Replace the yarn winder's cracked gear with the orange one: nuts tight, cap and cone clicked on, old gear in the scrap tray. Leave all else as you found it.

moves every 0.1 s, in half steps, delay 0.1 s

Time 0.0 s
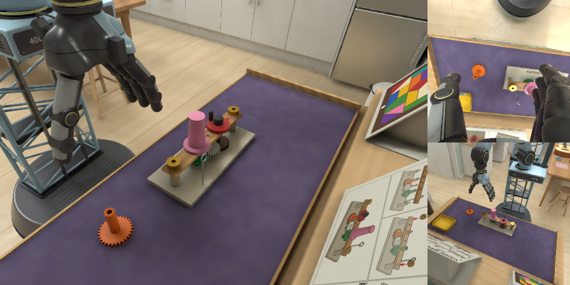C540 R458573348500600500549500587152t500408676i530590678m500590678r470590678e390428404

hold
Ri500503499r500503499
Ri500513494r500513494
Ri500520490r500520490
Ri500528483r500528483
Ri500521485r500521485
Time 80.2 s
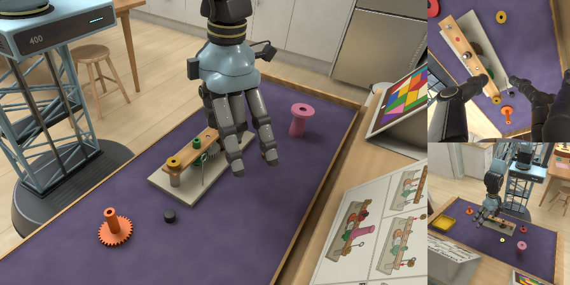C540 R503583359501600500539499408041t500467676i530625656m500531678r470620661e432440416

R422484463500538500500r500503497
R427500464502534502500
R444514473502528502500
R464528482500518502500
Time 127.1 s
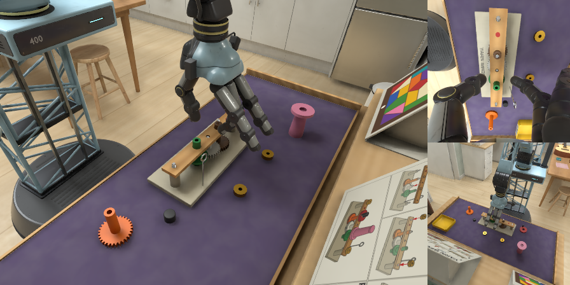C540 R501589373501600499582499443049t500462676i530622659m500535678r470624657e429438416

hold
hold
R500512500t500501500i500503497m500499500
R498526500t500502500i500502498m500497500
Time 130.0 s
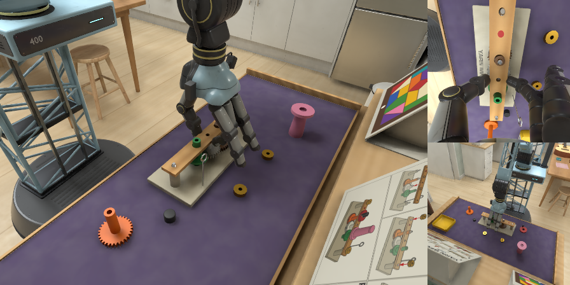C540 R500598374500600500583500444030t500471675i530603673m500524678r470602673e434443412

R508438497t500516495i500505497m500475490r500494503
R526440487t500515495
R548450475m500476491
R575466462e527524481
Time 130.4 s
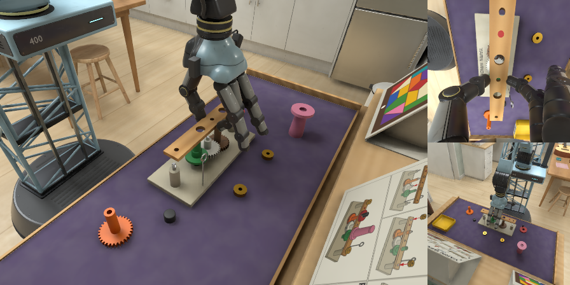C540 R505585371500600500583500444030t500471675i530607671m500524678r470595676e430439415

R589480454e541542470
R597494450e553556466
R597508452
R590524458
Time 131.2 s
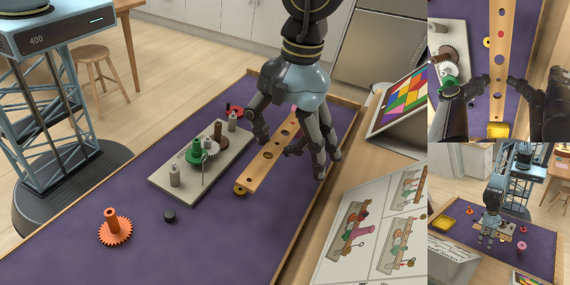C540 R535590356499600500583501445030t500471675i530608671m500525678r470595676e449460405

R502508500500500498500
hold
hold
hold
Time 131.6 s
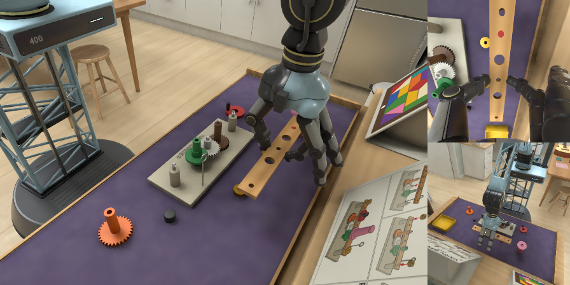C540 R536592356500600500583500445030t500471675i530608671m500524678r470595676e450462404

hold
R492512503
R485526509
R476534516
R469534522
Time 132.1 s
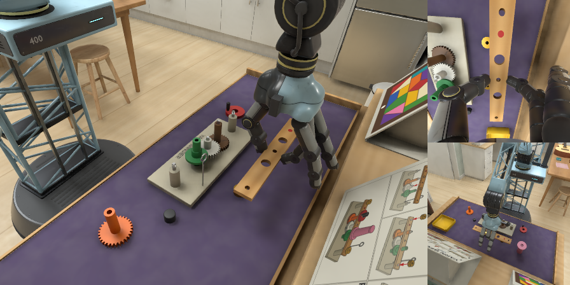C540 R534596357500600500583500445030t500471675i530608671m500524678r470595676e450462404

R469536522
R473540519
R484546511
R493548505498500500500
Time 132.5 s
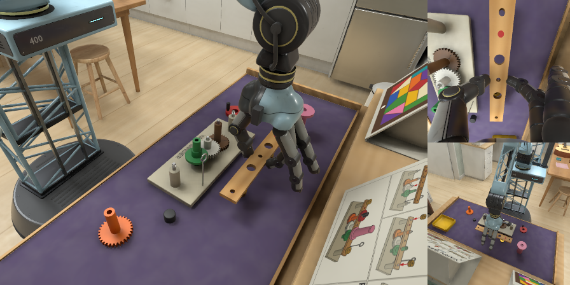C540 R528604361500600500583500445030t500471675i530608671m500524678r470595676e449461404

R498542500
R500530500t500511497m500482494
Rt500504499m500494498
R500504500t500499500m500501500
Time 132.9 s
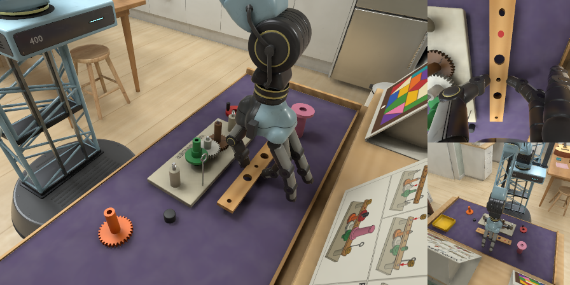C540 R528611361500600499583500445031t500471675i530608671m500525678r470595676e452465403

hold
Rt500499500
Rt500499500m500500499
Rt500497500m500502500
Rt500494500i500506496m500507500r500510495
Rt500494500i500507495r500517491
Rt500497500m500504500r500522486
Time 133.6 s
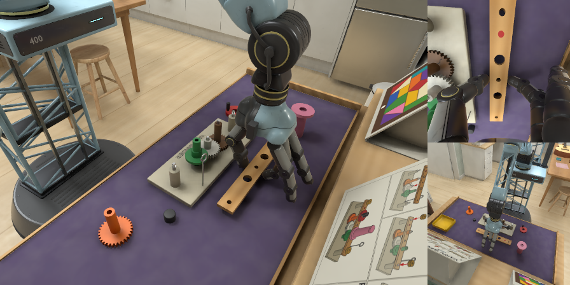C540 R528611361500600499583499445041t500466676i530610669m500531678r470600674e452465403

Ri500506496
Rt500501500i500505496r500512490
Ri500506495r500508493
Ri500508493
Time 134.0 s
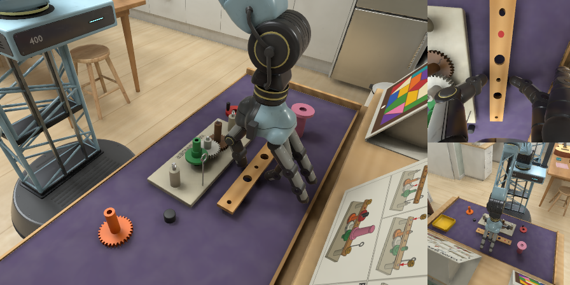C540 R528611361500600499583499445045t500464676i530616664m500533678r470620660e452465403

Ri500507494r500503498
R500498500
R500484500
R498468500t500501500i500501499m500498500
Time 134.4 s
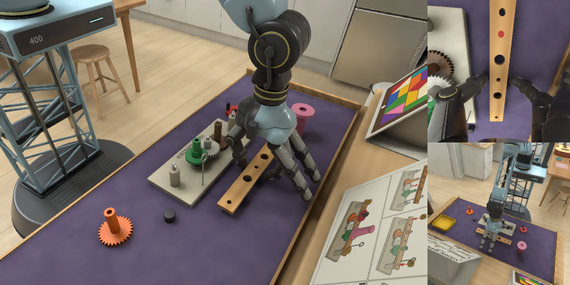C540 R528611361500600499583499445045t500465676i530624658m500533678r470625657e452464404

R488452502t500505500m500495500
R476444504m500495500
R452438506t500505500m500495500
R428438509t500501500m500497499
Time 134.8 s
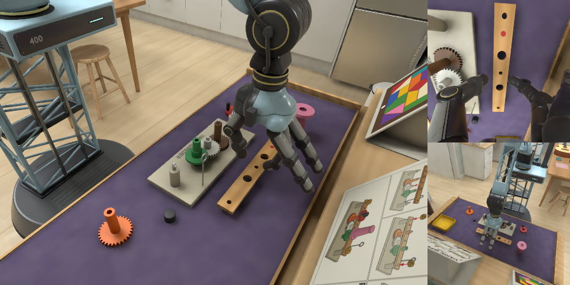C540 R526602361500600499583499445038t500468676i530624657m500529678r470624657e448459405

R412442509502502502500t500507498i500496504m500488496r500498502
R409450512t500500501i500500499m500499500r500500499
R409460512t500506498i500497502m500492498r500499501
R413468511t500499501i500502498m500505502r500502498
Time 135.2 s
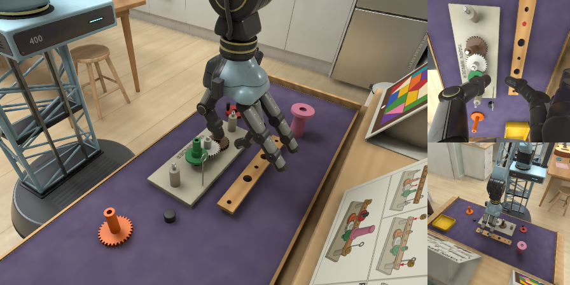C540 R508590364501600500583499444027t500472675i530622659m500522677r470622659e432442411

R432482508
R456496506r500503497
R478504504
Rr500503497
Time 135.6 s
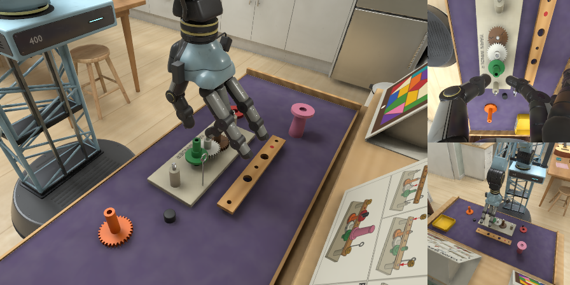C540 R496587365501600500583499444030t500472676i530624657m500525678r470623659e426437412

hold
hold
R502512500t500502500m500499500r500503497
R500526498t500503499i500499501m500496499r500502498
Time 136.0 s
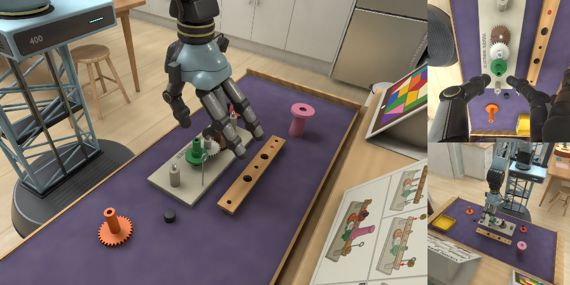C540 R495587366500600500583500444031t500471676i530625657m500526678r470622659e425437412

R500540498t500501500i500501500m500499500r500503497
R500544498t500503499i500499501m500496499r500502498
R500536500t500500501i500499500m500501501r500505496
R500522500i500499500
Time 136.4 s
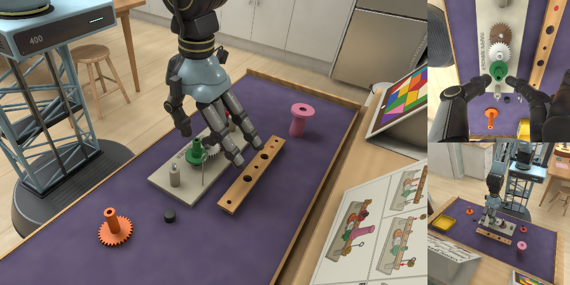C540 R495595365499600500583501444026t500474675i530624658m500523677r470621660e429441409

R500510500i500504496r500503497
Ri500505496
hold
Rt500503500m500498500
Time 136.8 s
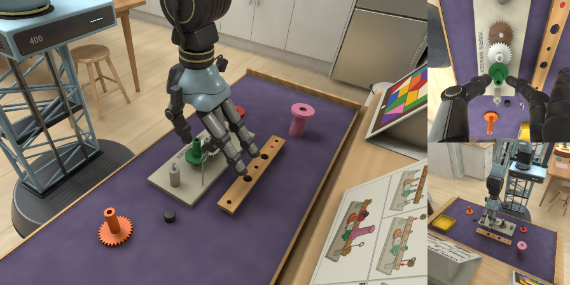C540 R495597365500600500583500444028t500473676i530621660m500524678r470624657e430442409

Rt500506500m500494500
Rt500506500
Rt500506500m500494500
Rt500502499m500498499
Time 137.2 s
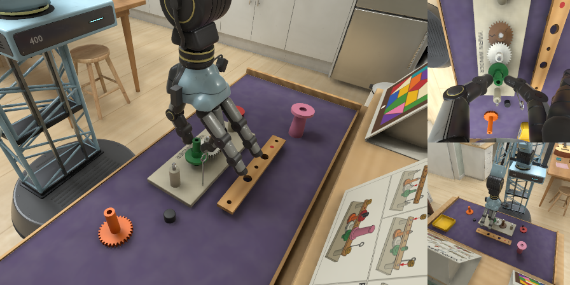C540 R495597365500600500583500444018t500478676i530625657m500519678r470624657e430442409

Rt500506498i500498501m500492497r500497502
Rt500510496i500494505m500486494r500493506
Rt500512495i500493506m500482493r500492506
Ri500492506r500492506
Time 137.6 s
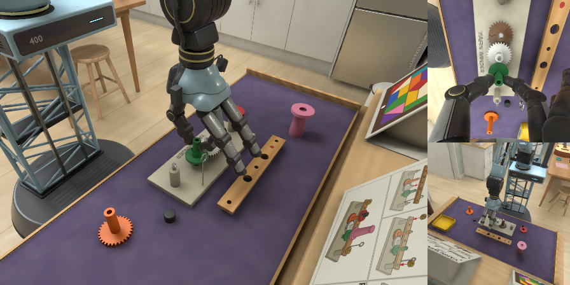C540 R495597365500600500583500444013t500480676i530622659m500517677r470621659e430442409

Ri500492506r500492506
Ri500492506r500492505
Ri500492505r500492505
Ri500492505r500492505
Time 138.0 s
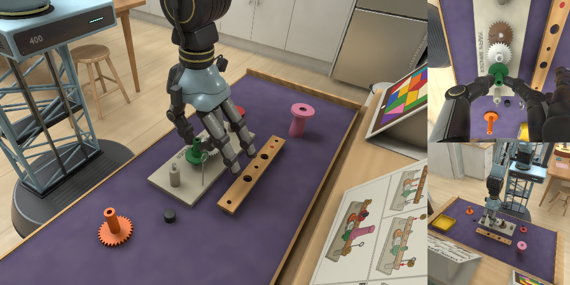C540 R495597365500600500583500444012t500481675i530612667m500517677r470610668e430442409

R500498500i500492505r500492505
R500484500i500492505r500492504
R500466502i500492504r500492504
R498446502t500510496r500493504
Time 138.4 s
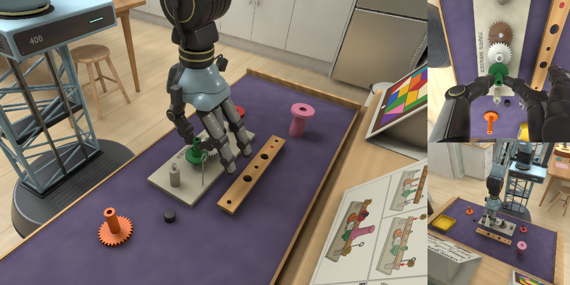C540 R495596365500600500583500444012t500481675i530603673m500517677r470602673e430441409

R500434500
R499426494500500500500i500497501
R500426488
R502428467500500500500
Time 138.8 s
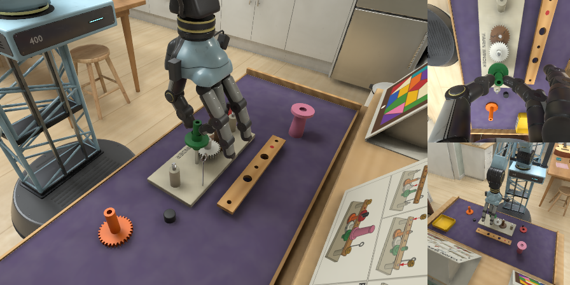C540 R495581365500600500583500444012t500481675i530596676m500517677r470595676e422435415

R506434444
R508452419500500498500
R510474405
R508502397498500498500
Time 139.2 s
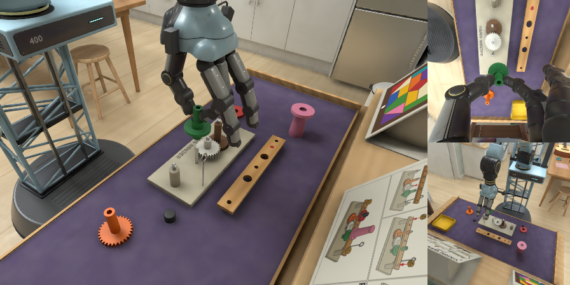C540 R496569352501600499583499444012t500481675i530595676m500517677r470595677e420436410

R511526401e517544436
R509554413498500498500e521550433
R507574428e526554439
R505590448e530554450
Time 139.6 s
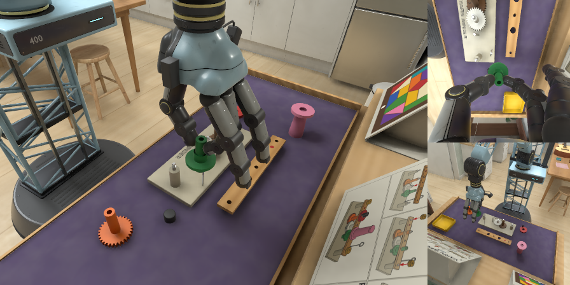C540 R498574335501600499583498444012t500481675i530595676m500517677r470595677e423443400

R504596465498500498500
R503590481
R501576492
R500552500
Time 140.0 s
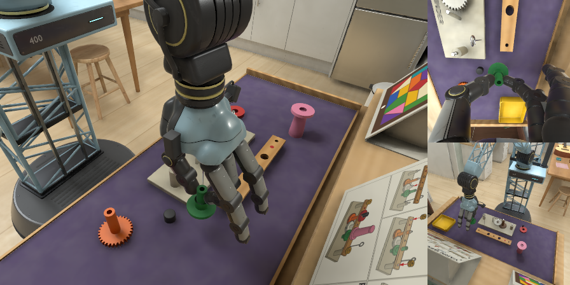C540 R499595326502600499583498444012t500481675i530595676m500517677r470595677e430456390

R500530502t500508497m500488495
R500512502t500503499m500496499
Rt500499500m500501500
hold
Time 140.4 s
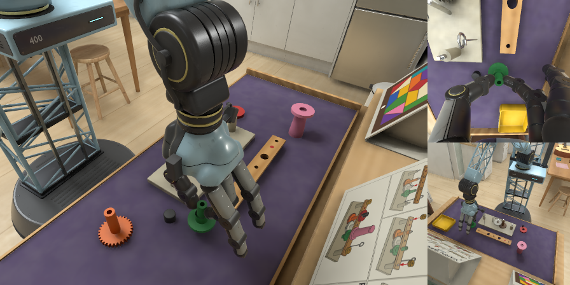C540 R499601326502600498583497444014t500481675i530595676m500518678r470595677e432458389

Rt500499500
Rt500499500m500500499
Rt500497500m500502500
Rt500495500m500504500
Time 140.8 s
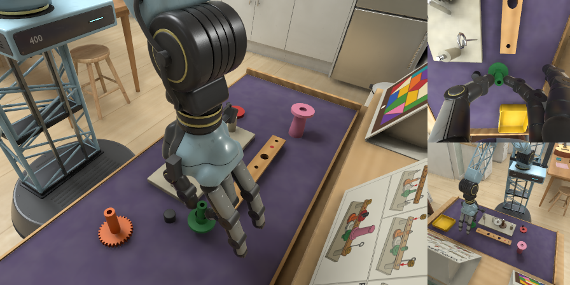C540 R499601326502600498583497444017t500479676i530595676m500519677r470595677e432457389

Rt500496500
Ri500514493r500515492
Ri500520489m500502500r500522487
Rt500499500i500520488r500522486
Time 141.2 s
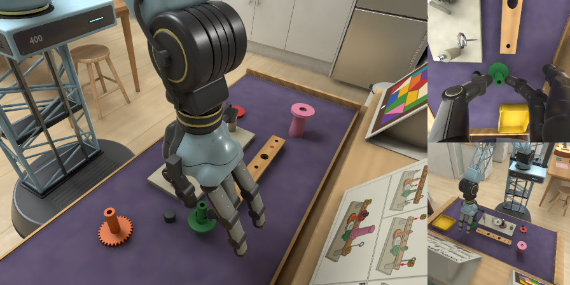C540 R499600326502600498583497444024t500475676i530598675m500523678r470598675e432457389

Ri500515489r500514490
Ri500510492r500509492
Ri500507494r500506495
R500498500
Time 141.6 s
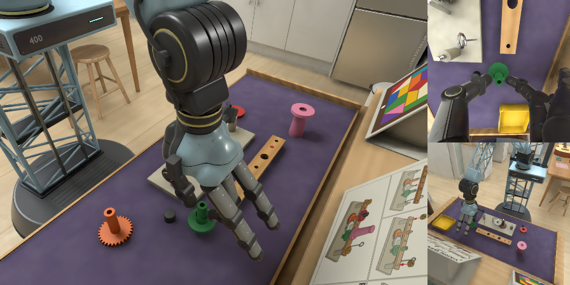C540 R499600326502600498583497444026t500474676i530621660m500524678r470621660e432457389

R500482500i500502498r500502498
R498462502t500497500m500502500
R499440508i500501499m500503500r500501499
R500432522r500503497
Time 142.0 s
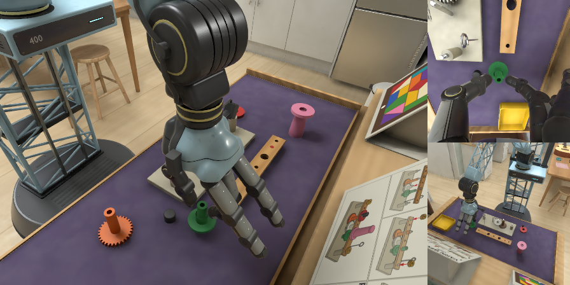C540 R499596327502600498583497444028t500473676i530624657m500525678r470621660e430454391

R503436550r500503497
R504448581r500504496
R504466603502500502500
R506484613503500504500
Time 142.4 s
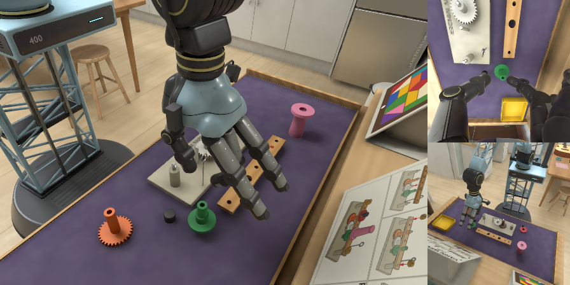C540 R499583339503600498583496444032t500472676i530624657m500527678r470621660e426444402

R506502615
R506514615503500504500
R505528609
R505540595
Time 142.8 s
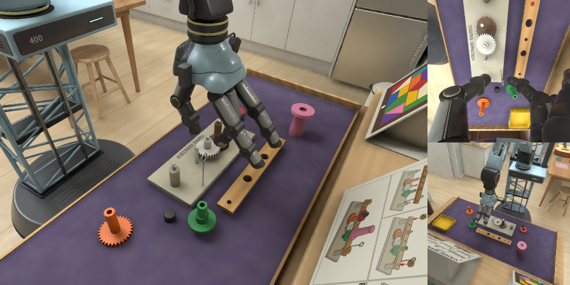C540 R500584362501600499583498444032t500471676i530624657m500527678r470621660e428438413

R504546566502500502500
R500542536
R498526513
hold
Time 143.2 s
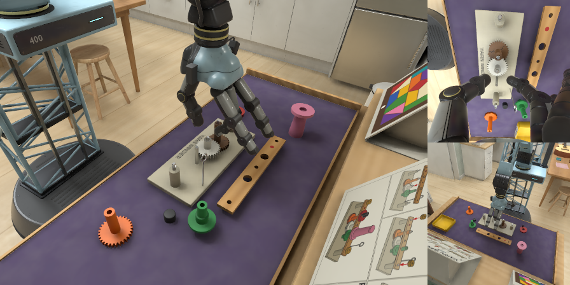C540 R501592374500600499583500444032t500471676i530624657m500527678r470621660e431439415

hold
hold
hold
hold
R500512502r500503497
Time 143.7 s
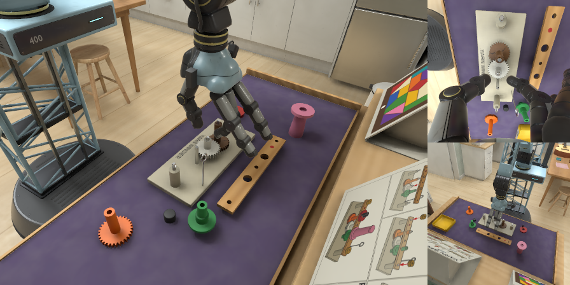C540 R501593374500600500583500444032t500471676i530624657m500527678r470621660e432440414

R500526502t500503499i500499501m500495499r500502498
R500540500t500501500i500501500m500499500r500503497
R500542500t500502500m500498500
R500534500t500506499i500495504m500492498r500502498
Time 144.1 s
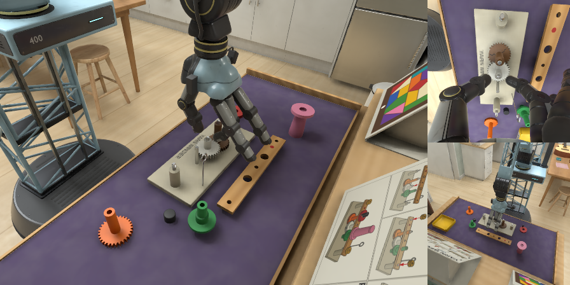C540 R501599374500600500583500444028t500473675i530625656m500525677r470620661e435443412

R500522500t500501500i500499501m500499500r500504496
R500512500i500503497m500502501r500503497
R500504500t500498501i500505496r500503497
Ri500504497m500502501
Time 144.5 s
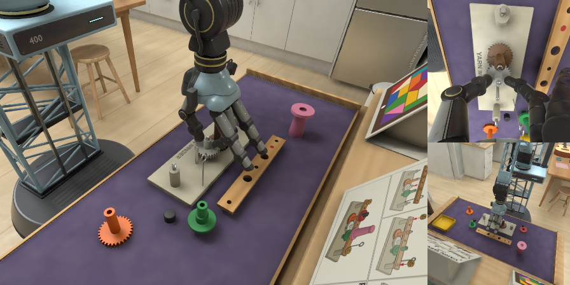C540 R501603374500600500583500444024t500475675i530621660m500522677r470619662e436445411

Rt500501500i500502498m500499500r500506494
Rt500505500m500495500
hold
Rt500505500m500495500
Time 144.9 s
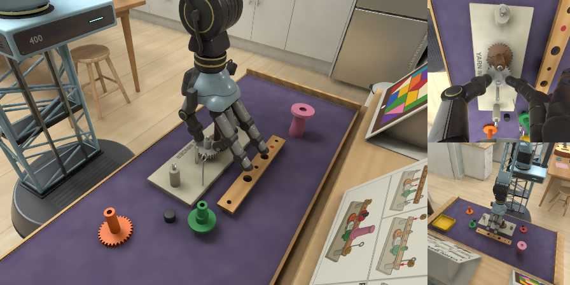C540 R501603374500600500583500444024t500475676i530623659m500523678r470618663e436445411

Rt500505500m500495500
Rt500501500m500498500r500506495
Rt500504498i500501499m500493497r500504496
Rt500508496i500497502m500486494r500499500
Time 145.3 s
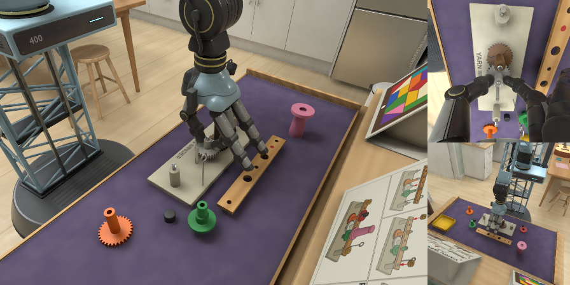C540 R501603374500600500583500444016t500479676i530622660m500518678r470620662e436445411

Rt500511496i500493506m500483493r500493506
Ri500492506m500485494r500492506
Ri500494504m500484494r500492506
Ri500495503r500492506
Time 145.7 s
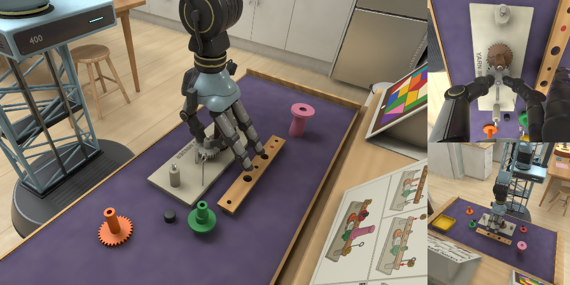C540 R501603374500600500583500444012t500481675i530613667m500517677r470614666e436445411

Ri500493504r500497502
R500496500i500492505
R500482500i500492505
R500464500i500493504r500499501
